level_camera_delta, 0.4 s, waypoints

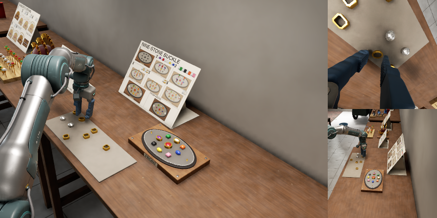R -329 743 1094, -14 99 5, -94 -15 31, 35. Base. Camera 785, 4 54 84, 100 -7 0

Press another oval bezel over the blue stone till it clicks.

R497506499500501500500 B500500500
